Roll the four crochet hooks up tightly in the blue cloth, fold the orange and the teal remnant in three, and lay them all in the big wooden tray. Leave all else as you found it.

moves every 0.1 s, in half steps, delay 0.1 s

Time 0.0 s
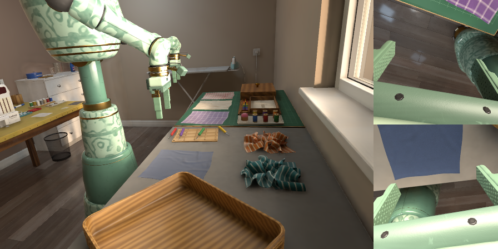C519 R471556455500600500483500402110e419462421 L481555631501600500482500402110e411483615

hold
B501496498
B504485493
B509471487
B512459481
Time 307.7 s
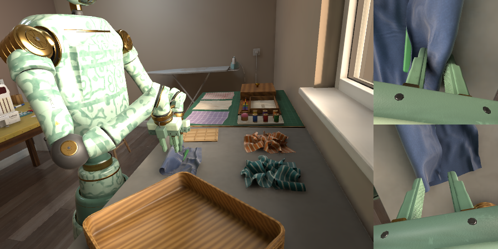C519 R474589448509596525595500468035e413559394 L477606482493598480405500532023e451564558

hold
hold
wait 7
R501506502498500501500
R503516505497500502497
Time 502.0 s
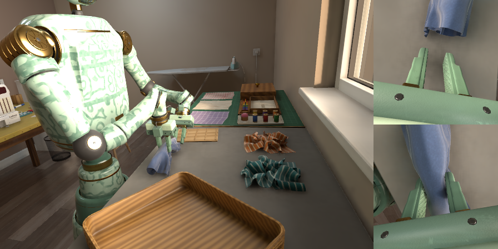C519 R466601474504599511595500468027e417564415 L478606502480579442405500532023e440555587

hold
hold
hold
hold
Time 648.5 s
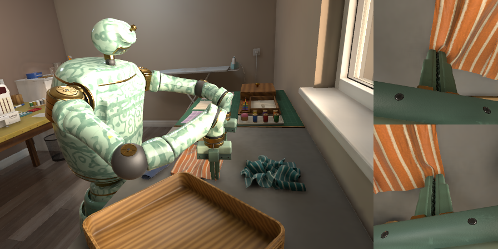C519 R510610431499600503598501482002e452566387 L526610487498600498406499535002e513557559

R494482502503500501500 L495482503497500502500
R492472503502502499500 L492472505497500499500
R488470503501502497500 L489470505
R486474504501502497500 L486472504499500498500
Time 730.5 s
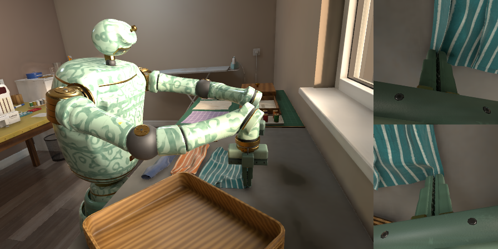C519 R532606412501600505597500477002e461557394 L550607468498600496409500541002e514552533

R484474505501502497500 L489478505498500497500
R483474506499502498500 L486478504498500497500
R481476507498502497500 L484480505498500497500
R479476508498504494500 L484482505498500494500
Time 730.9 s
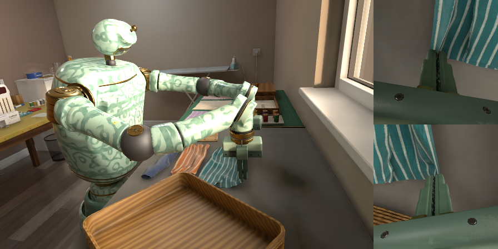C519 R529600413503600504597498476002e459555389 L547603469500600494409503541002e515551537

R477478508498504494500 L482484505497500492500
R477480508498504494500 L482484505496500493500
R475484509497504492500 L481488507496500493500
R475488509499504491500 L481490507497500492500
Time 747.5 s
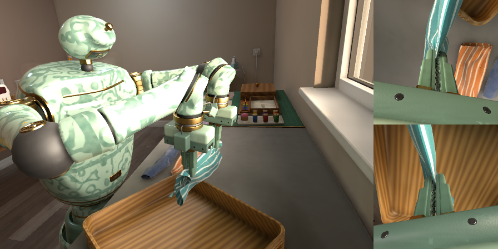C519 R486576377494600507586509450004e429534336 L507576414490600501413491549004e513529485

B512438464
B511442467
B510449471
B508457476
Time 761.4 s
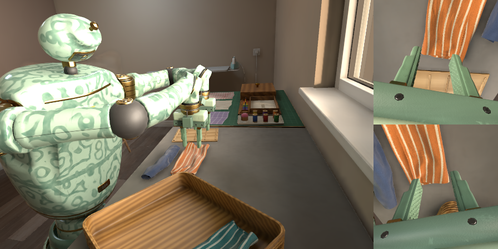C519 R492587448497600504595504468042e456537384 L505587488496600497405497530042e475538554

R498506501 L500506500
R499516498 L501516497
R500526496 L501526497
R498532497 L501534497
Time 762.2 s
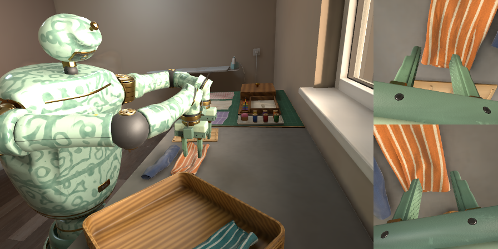C519 R492597447498600504595504468042e455543383 L505597487496600497404497529042e476540554

R497536499 L499536498
R499536498 L499534498
R500532500 L498532501
R500526500 L498526501
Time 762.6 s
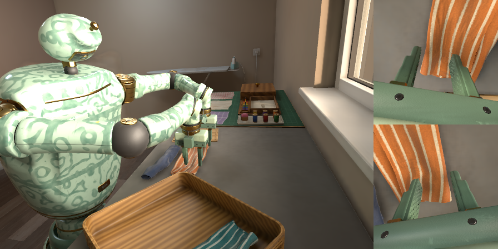C519 R492605447498600504595503468042e455549383 L505605487496600498404497528042e477542553

R498520501 L498518501
R498514501 L500514500
hold
hold
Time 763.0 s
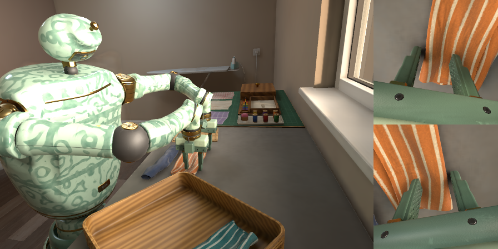C519 R492609447498600504595503468042e454552383 L505609487496600498404497528042e477543553

hold
R499500498 L498500501
R499504498 L498502501
R498506501 L497506499
R498504501 L497506499
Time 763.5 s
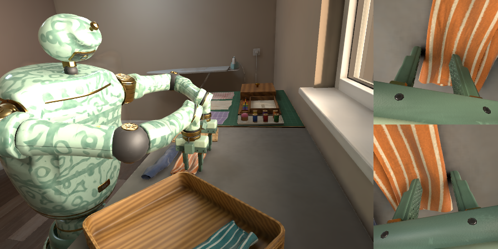C519 R492610447498600504595503468042e454552383 L505610487496600498404497529042e477543553

R500504500 L499504498
R500504500 L500504500
hold
hold
R498502501499500498497 L497502499497500499496
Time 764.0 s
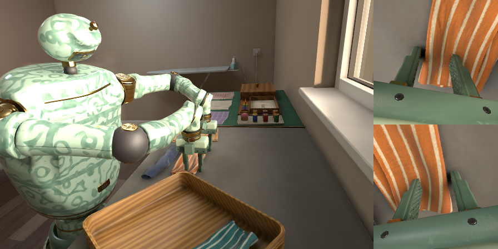C519 R492610447498600504595503468042e454553383 L505610487496600498404497529042e477544553

hold
R497502502500500500497 L496502500500500500497
R494502502 L494502502
R494502502500500500497 L494502502500500500497
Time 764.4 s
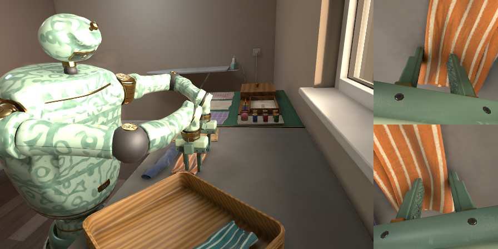C519 R491610447498600504595503468036e454553383 L505610487496600497404497529035e477543553

R494502502 L494502502
R494502502500500500497 L494502502500500500497
R494502502 L492502503499500503500
R497502502501500502497 L494504502499500503497
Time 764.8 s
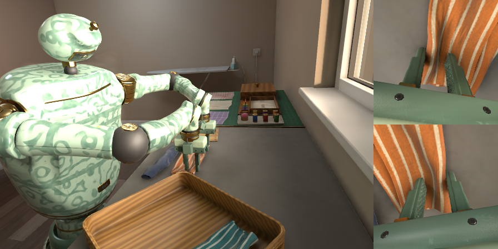C519 R490610448498600504595503468030e454553383 L504610487496600498404497529028e476543553

R495502503 L494502502
R494502502501502502497 L494502502501500502497
R494502502 L491502501
R494502502501500502497 L493502500501500502497
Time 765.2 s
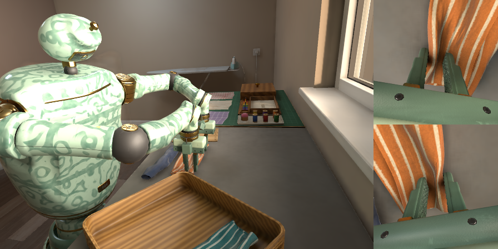C519 R489610448497600505595504468024e454553383 L503610488495600498404496529022e476543554

R494502502 L494502502
R494504502499500503497 L494504502499500503497
R494502502499500503500 L492502503
R494502502501500502497 L494502502500500504497
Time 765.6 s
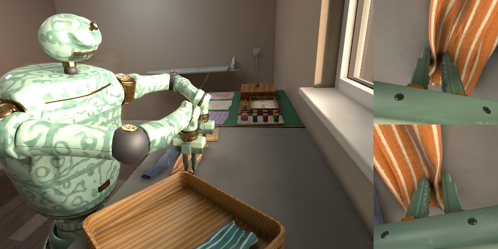C519 R488610448496600505595506468018e454553383 L502610488494600498404495529016e476543554

R494502502502500503500 L494502502
R494502502500500504497 L494502502502500503497
hold
R498502501501500502497 L497502499501500502497
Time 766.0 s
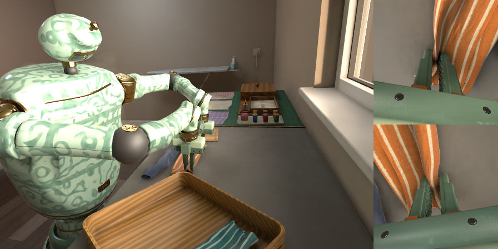C519 R487610449493600506594508468012e454553383 L501610488491600499404492528011e476543554

hold
R498504501500500500497 L497504499500500500497
hold
L498504501
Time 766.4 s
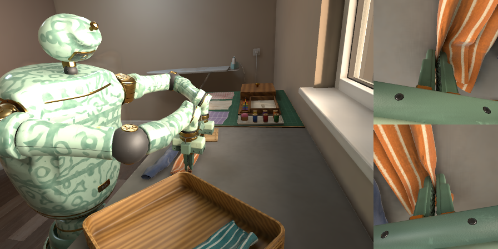C519 R487610449493600506594509468005e454553383 L501610488491600499405492529004e476543553

hold
R498504501500500500497
R498502501 L498502501500500500507
R497492499 L496492500
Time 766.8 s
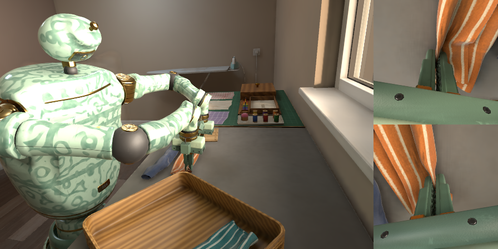C519 R487610449493600506594508468004e454553383 L501610488491600499405492529004e476543553

R496480500 L494480502
R494464502 L492464503
R490452504501500502507 L490452504
R490446504 L490446504
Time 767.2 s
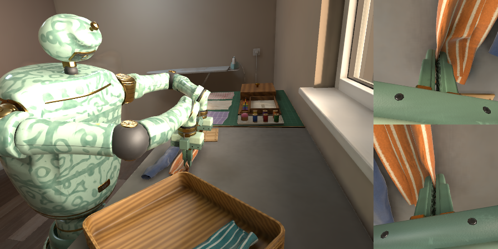C519 R486605449493600506594508468004e455550382 L500605489491600499405492529004e475542554

R490444504 L490446504
R491446501 L491448501
R493448500500502500500 L494448499
R493448493 L497446492501504502500
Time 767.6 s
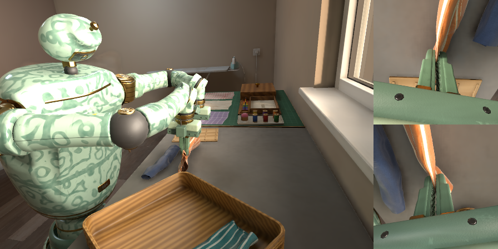C519 R485593450493600506594509468004e455543382 L498593489491600499404492529004e473539556

R491446486500504500500 L498446485
R491446478500506500500 L498448475500504500500
R491450470 L497452469500506500500
R490462469500504500500 L496460464500506500500
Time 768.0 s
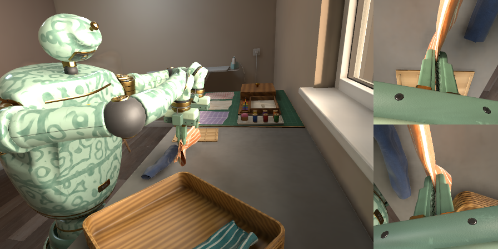C519 R483582446493600507593509465004e455534378 L498582485491600499405492531004e477538553

R489472467500506500500 L497470462500506500500
R488478463498506501500 L498480459498506501500
R489484460498508501500 L497486457498508501500
R488488458501508502500 L496488453500508500500
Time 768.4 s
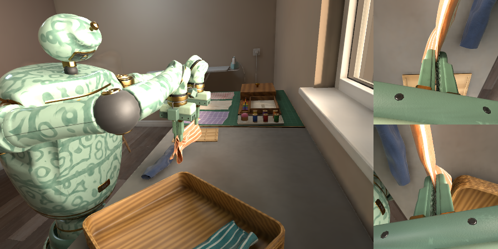C519 R481576438494600506592508461004e454529370 L497576477491600499407491536004e484536547

R487490454501508502500 L497490447500508500500
R487492449500508500500 L500490443500508500500
R486492447498508501500e485498450 L500492443500508500500
R485494450498508501500 L497494443500508500500
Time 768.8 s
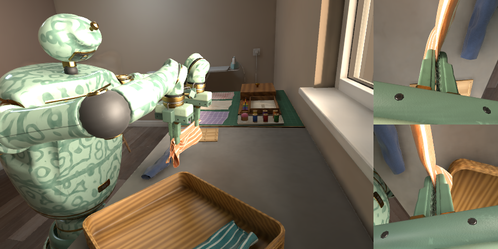C519 R478574428494600507589509456004e452527360 L497574465490600501409491541004e492535537

R485496450500508500500 L497496443499508498500
R486498452500510500500 L496496446499510498500
R486498452500510500500 L496498448498508501500
R487498454498508501500 L496500448498508501500
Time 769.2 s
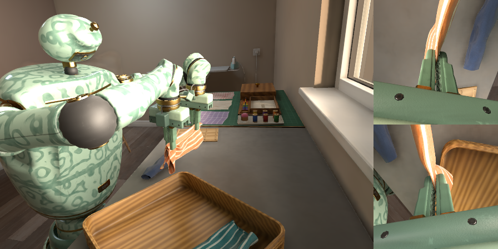C519 R475574417494600508586509450004e448527349 L496573453491600501412491547004e499534525

R486500455498508501500 L497500447500508500500
R486500455500508500500 L497498447500508500500
R486498455500508500500 L497498447499508498500
R486498455501508502500 L496498448499510498500
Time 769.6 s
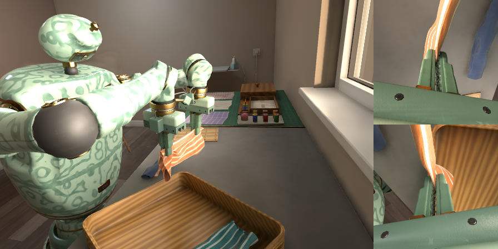C519 R473574407495600508583508445004e442526340 L496573442490599502415491552004e503534513

R486500455500508500500 L496500448499510498500
R485500453498508501500e472510463 L495500447498508501500
R485500453498510501500e470506464 L495498447498508501500
R484500456500510500500 L494498449499508498500
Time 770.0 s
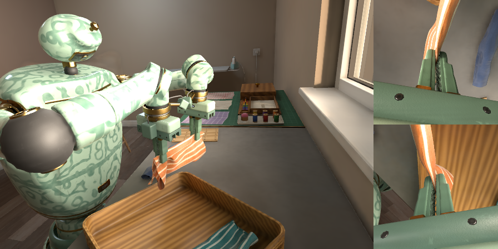C519 R469574397495600508579509440004e436527331 L495573430490599502419491558004e505534501

R484498456500508500500 L491498449499508498500
R484498456500508500500 L491498449500508500500
R483500459498508501500 L490500450500510500500
R481500458498510501500 L490502450500510500500
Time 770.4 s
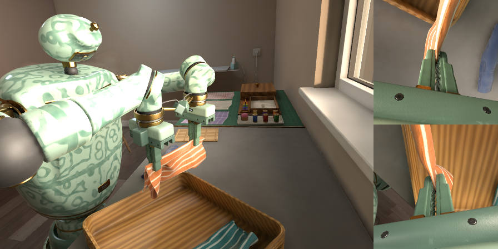C519 R466574387496600509575509435004e429527324 L494573419491600503423491563004e506533489

R479500459500510500500 L487502449499508498500
R477504460500508500500 L485502450497508499500
R476506458500508500500 L485504450498510501500
R474506459500510500500 L485506450500510500500
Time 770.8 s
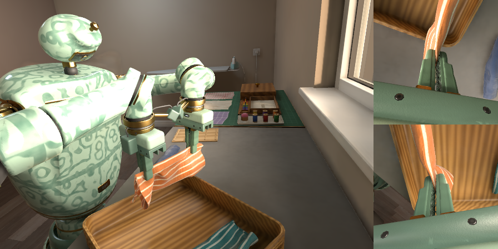C519 R462574378496600509571509430004e420528317 L491574408491600503427491568004e505533478

R473506460498510501500 L482506450499510498500
R473506460498510501500 L481506451499510498500
R474506462500510500500 L483506454500508500500e483514451
R474506467500508500500 L485508457500508500500
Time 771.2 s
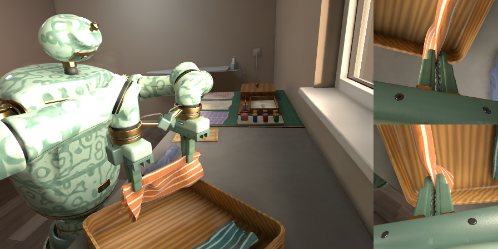C519 R456576370497600509565509425004e411529312 L487576397492600504432491573004e502534467

R478504473500506500500 L486506464497506499500
R483504480500504500500 L488502474497504499500
R487502487498504501500 L491502482500504500500
R493500493 L495502492
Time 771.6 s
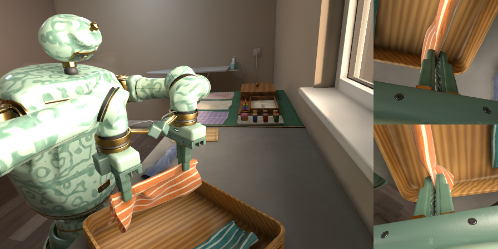C519 R452577364498600509562509422004e402530308 L485577390492600504435491576004e499536459

L496500498
hold
hold
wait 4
R498506501 L500504500
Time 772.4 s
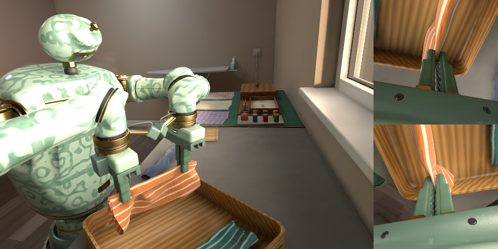C519 R452577363497600509562508422004e402530308 L484577389492600505436491576004e498536457

R498512501 L500512500
R498520501 L500520500
R498524501502502499500 L500524500
R498526501 L498526501
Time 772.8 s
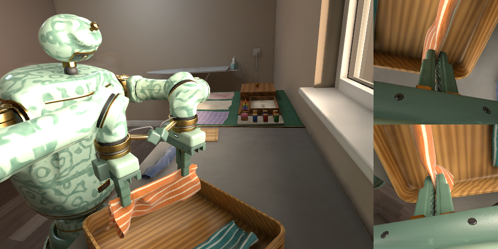C519 R451581364497600509562509422004e402532308 L484580389492600505436491576004e498538457

R500526500 L498526501
R502526499 L500526500
R502526499501500502500e500526500 L502526499
R502526496 L504526495
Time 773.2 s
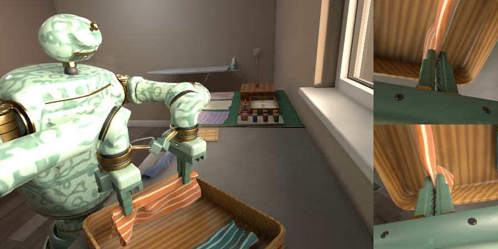C519 R452586363497600509561509421004e401536308 L485586389492600505436491576004e498543457

R506526494 L505526492501500502500
R506524491503500501500 L506524491
R507522489 L506522491501500502500
R509518487501500502500 L509518487501502502500
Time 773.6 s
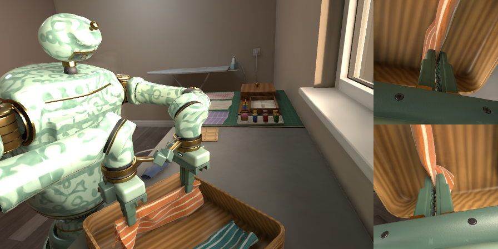C519 R453592362496599511561511422004e401540308 L486592387491599505436490576004e496547456

R510516486501500502500 L512516485501500502500
R512516485504500502500 L514514484504500502500
R513514483 L513514483
R513514483501502502500 L513514483503500501500
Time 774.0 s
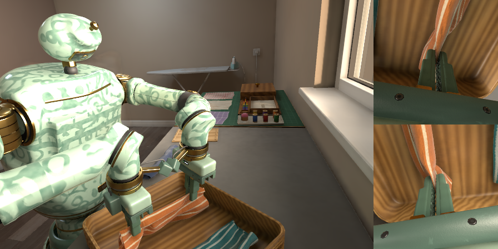C519 R456596359495599513561514422004e400543308 L489596384488599508436487576004e494549452

R511516484502500503500 L511514484501500502500
R511516484504500502500 L512516485501500502500
R513516483 L512516485504500502500
R512516485503500501500 L511516484
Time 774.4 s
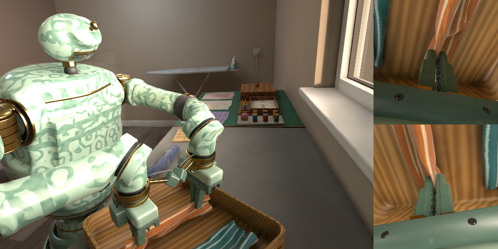C519 R458600355493599515561516422004e401545308 L492599380487599509437484576004e491550447

R510518486504500502500 L512518485502500503500
R510520486504500502500 L510520486502500503500
R509520487502500503500 L507520489504500502500
R506518491502500503500 L505518492
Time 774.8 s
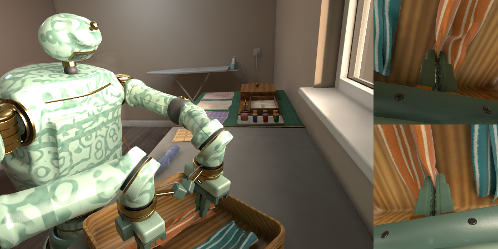C519 R461604352491598518560520423004e401548308 L494604377484598512437481575004e485551441

R504516495 L504516495
R503512498 L503512498500500500500
R502508499 L501508497
R500504500 L499504498
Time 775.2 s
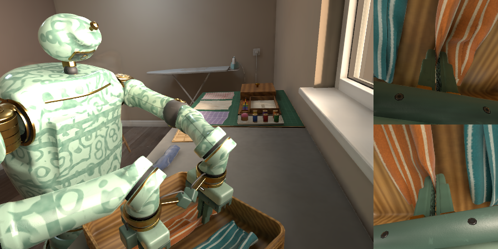C519 R462607350490598519560521423004e402550309 L495607376484598513437480575004e482552438

L500502500
hold
hold
R499498498498500497510 L500500500498500497510
R501496497494500494500 L502498499495500496500
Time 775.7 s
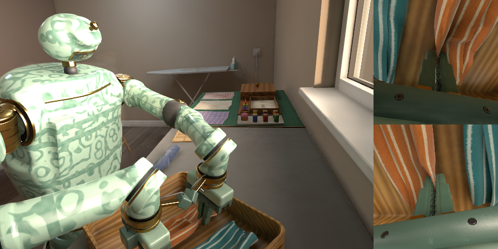C519 R462608350490598519560521423004e402550309 L495607376484598513437480575004e481552437

R502498496492500495500 L502498496494500494500
R505498497492500495506 L503498493494500494506
R504498495491500494500 L504498495493500493500
R504498495493500493507 L504498495491500494507
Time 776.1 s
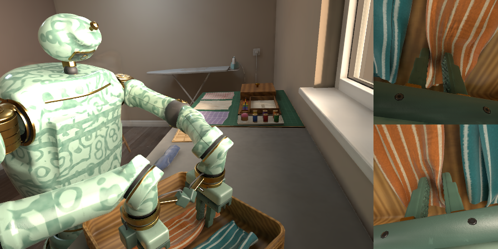C519 R463607349494599514561515422020e402550309 L496607375488599509436485576020e483553439

R504498495494500494500 L504498495491500494500
R504498495492500495506 L504498495494500494506
R504498495492500495500 L504498495495500496500
R502498496 L502498496496500498500
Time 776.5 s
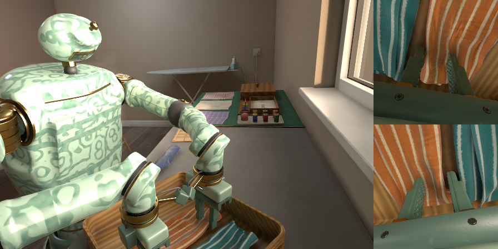C519 R464607348498600509561508421033e401550309 L497607374493600504436492576033e486554442

R501498497499500498500
L500500500
L500500500
hold
